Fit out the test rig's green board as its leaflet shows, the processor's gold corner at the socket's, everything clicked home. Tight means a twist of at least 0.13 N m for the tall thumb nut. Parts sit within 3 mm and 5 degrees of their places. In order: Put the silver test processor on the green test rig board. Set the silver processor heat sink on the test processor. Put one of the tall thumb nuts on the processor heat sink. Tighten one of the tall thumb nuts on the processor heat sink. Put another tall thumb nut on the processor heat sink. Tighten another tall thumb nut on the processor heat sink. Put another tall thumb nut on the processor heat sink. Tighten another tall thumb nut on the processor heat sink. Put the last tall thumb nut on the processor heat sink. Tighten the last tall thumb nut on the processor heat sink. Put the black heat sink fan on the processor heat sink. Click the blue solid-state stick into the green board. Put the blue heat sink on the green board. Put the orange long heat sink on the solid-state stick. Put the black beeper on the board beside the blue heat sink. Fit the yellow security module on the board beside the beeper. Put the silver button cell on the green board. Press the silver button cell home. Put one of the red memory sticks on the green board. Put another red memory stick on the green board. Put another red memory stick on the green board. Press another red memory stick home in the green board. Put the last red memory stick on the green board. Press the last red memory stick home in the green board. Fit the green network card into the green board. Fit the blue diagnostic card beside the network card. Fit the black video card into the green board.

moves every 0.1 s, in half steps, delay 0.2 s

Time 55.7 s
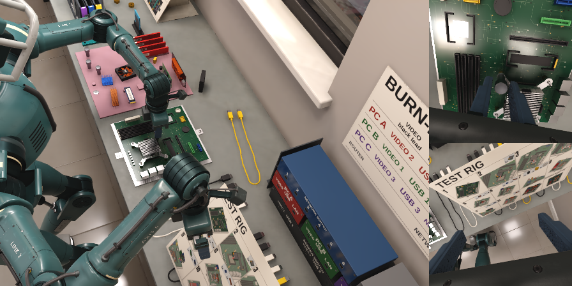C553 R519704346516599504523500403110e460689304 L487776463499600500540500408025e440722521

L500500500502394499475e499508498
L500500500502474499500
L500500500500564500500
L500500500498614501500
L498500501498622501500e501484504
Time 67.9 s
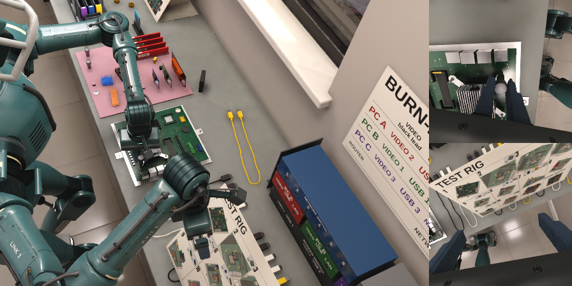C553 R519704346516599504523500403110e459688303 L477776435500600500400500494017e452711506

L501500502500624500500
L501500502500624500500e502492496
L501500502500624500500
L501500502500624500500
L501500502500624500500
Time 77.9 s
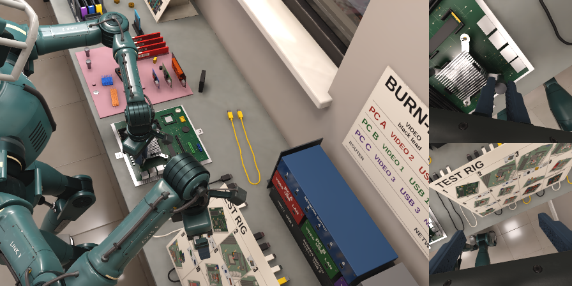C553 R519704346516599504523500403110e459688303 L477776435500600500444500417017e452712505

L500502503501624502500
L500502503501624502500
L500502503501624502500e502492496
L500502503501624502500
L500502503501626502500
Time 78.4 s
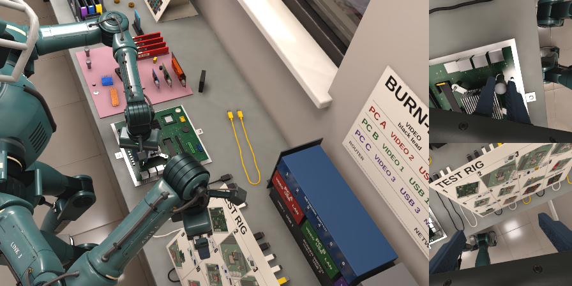C553 R519704346517599504523500403110e460689304 L477776435500600500401500515017e452711505

L501502502501626502500
L501502502501624502500e502492496
L501502502500624500500
L501502502500624500500
L501502502502626499500
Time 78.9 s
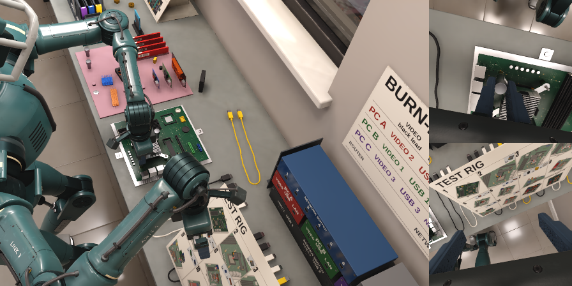C553 R519704346517599504523500403110e460688304 L477776435500600499470501595017e452710505

L501502502500626500500
L501502502500624500500e502490499
L501502502500616500500
L501502502500576500500
hold
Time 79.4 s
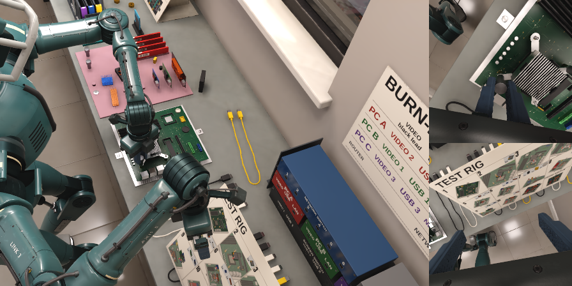C553 R519704346517599504523500403110e459688303 L477776435500600499573500569017e452708505

hold
L501502502500500500500
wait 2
L501502502502450499510
L501502502502400499508
L500500500500376500500e500502500
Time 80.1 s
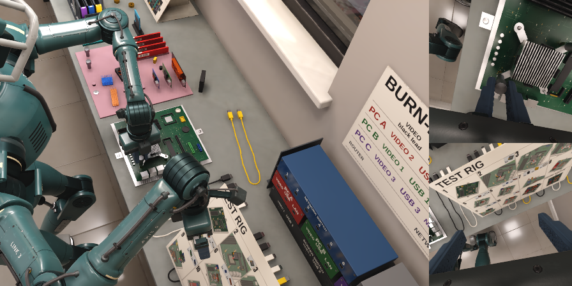C553 R519704346517599504523500403110e460689304 L477776435500600499587500550017e452708505

L499500498500374500500
L500500500500374500500
L500500500500374500500e500502500
L500498500500376500500
L499498498502376499500
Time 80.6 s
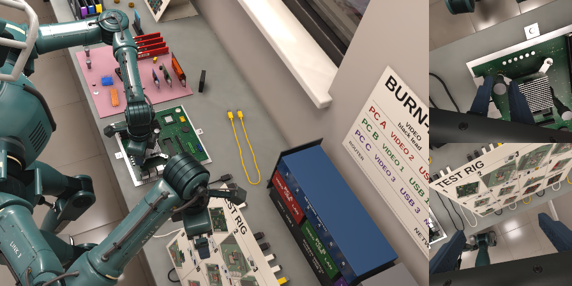C553 R519704346517599504523500403110e459688304 L477777436500600500504500600025e452709505

L500500500502376499500e500504500
L500500500499374498500
L500500500499374498500e500500500
L500500500500376500500
L502500499500376500500
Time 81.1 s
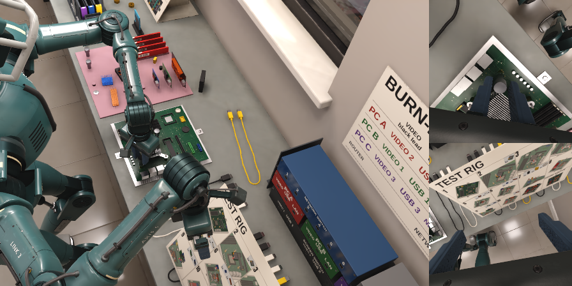C553 R519704346516599504523500403110e459688304 L477776436500600500412500547025e452710506

L500500500500374500500e500504500
L500500500500374500500
L500500500500376500500
L500500500500376500500e500502500
L500500500500376500500
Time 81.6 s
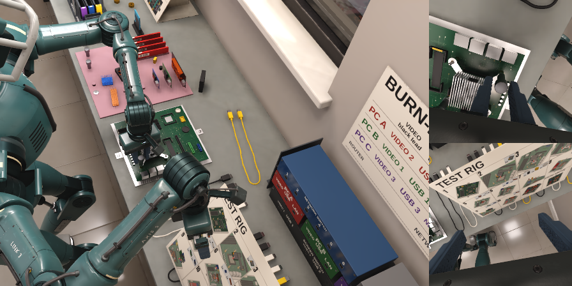C553 R519704346517599504523500403110e460688304 L477776436500600500420500440025e452711505

L500500500500374500500
L500500500500374500500
L500500500500376500500e498504504
L500500500500376500500
L500500500502374499500
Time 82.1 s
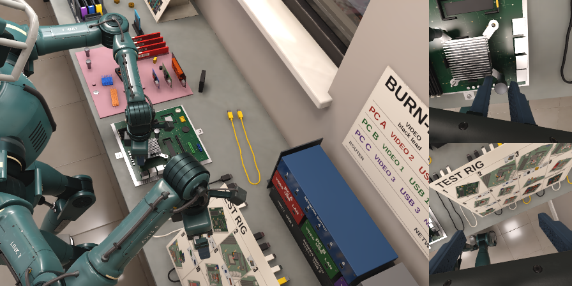C553 R519704346516599504523500403110e459688304 L477776436500600500519500402025e452713506

L500500500502390499475e500502500
L499500498499474498500
L499500498500566500500
L500500500500616500500
L500500500500626500500
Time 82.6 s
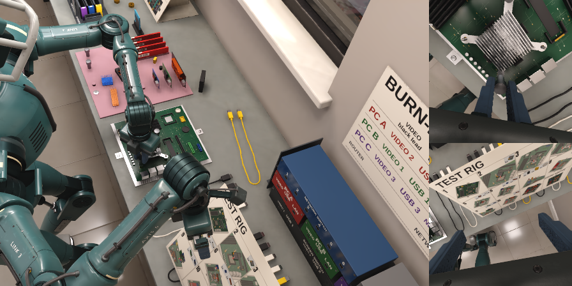C553 R519704346516599504523500403110e460689304 L477776436500600500586500449017e452714506

L498500501500626500500e502490496
L498500501501624502500
L498500501501624502500
L498500501501626502500
L498500501501626502500e502490499
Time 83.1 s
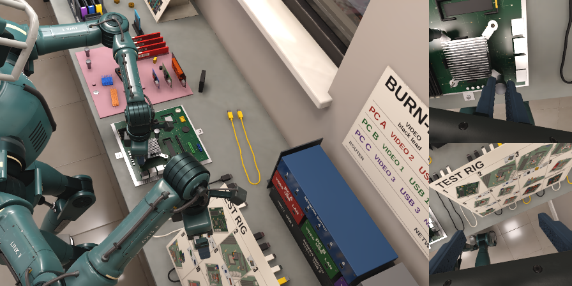C553 R519704346516599504523500403110e459688303 L478776435500600500496500400016e452712506

L498500501501624502500
L500500503501624502500
L500500503501626502500
L500500503503626500500e502492496
L500500503503624500500
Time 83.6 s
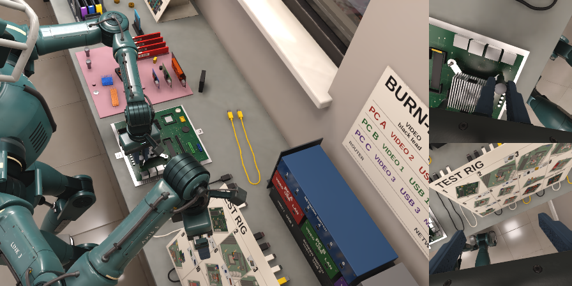C553 R519704346516599504523500403110e460689304 L477776435500600499408500460017e452711506

L500500503503624500500
L500500503501624502500
L501500504501624502500e502488499
L502500503502626499500
L501500502502626499500
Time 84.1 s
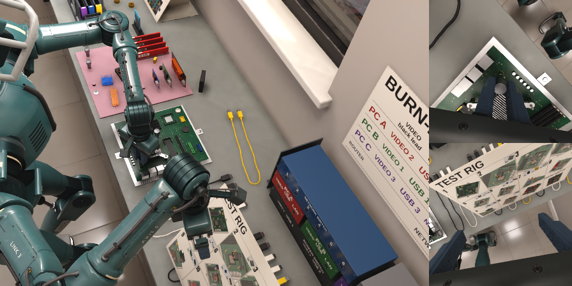C553 R519704346516599504523500403110e459688303 L477776435500600499424500565017e452710505

L501500502502624499500
L501500502502624499500
L501500502500624500500e500492500
L501500502500626500500
L501500502500618500500
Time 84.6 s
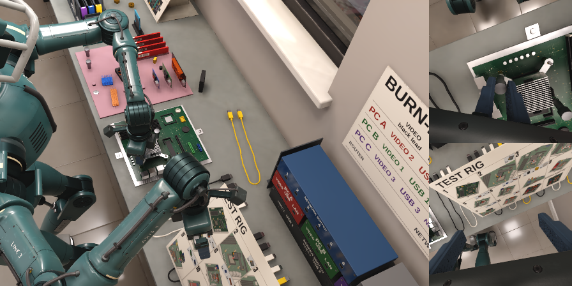C553 R519704346517599504523500403110e460689304 L477776435500600500525500597017e452709505

L501500502500576500500
hold
hold
hold
L500500500502452499510
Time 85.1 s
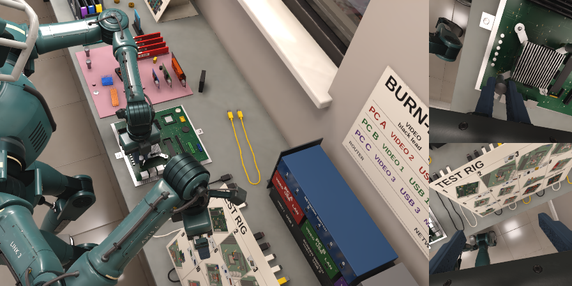C553 R519704346516599504523500403110e459688304 L477776435500600500586500551017e452709505

L500500500502402499508e502494499
L500500500500378500500
L502500499500378500500
L500500500500378500500
L500500500500378500500e500500500
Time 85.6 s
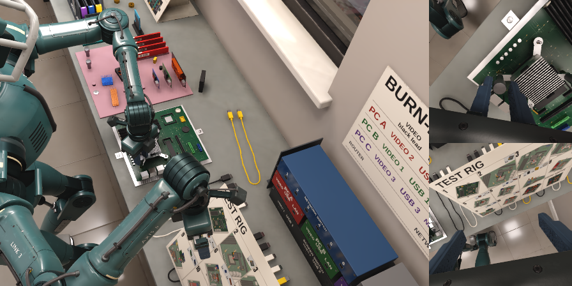C553 R519704346516599504523500403110e460689304 L477776436500600500547500588025e452708505

L500500500500378500500
L500500500502378499500
L500500500502378499500
L499500498499378498500e500500500
L500500500499376498500
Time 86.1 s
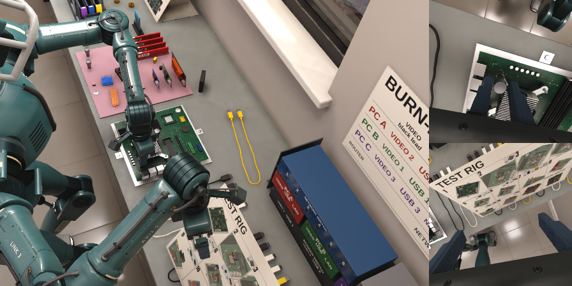C553 R519704346517599504523500403110e459688304 L477776436500600500443500582025e452710505

L500500500500376500500
L500500500500378500500e500504500
L500500500500378500500
L500498500500378500500
L500500500500378500500e500504500
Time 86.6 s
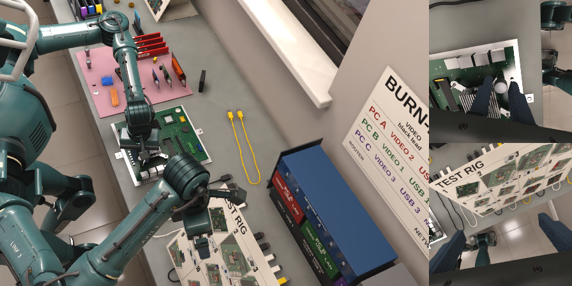C553 R519704346516599504523500403110e460689304 L477776436500600500401500487025e452711505

L500500500500378500500
L500500500500378500500
L500500500500376500500e498504504
L500500500500376500500
L500500500500378500500
